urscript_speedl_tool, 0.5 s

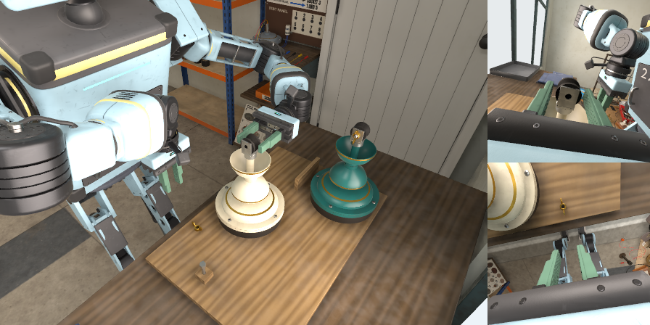R -182 561 587, 0 100 0, -61 0 -79, 29. L 17 452 609, -62 1 -79, -79 0 62, 52. Base. Camera 1529, 0 65 76, 100 1 0

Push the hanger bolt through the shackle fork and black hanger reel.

speedl(in_tool([0.000, 0.000, 0.000, 0.00, 0.00, 0.00]), a=5) # right
rq_move(187) # right
speedl(in_tool([0.045, -0.004, -0.107, 0.00, -0.26, -0.07]), a=5) # left
rq_move(194) # left
set_base([0.000, 0.000, 0.000])
